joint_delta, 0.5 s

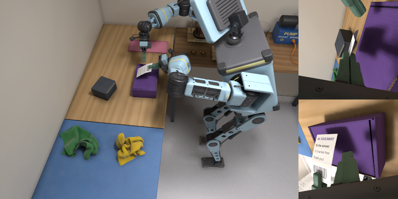R joints 124 40 -103 83 -54 62 35, 582 -142 138, 2 56 -83, -2 -83 -56, 0. L joints 125 3 -109 111 -151 93 24, 534 -55 160, 92 -5 -38, -38 2 -92, 0. Torso joints 424. Base. Camera 448 1000 1207, 6 -61 -79, -100 -6 -3

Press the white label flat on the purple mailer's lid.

R486443496471491470526501 L502489458498502481541501 B500500500
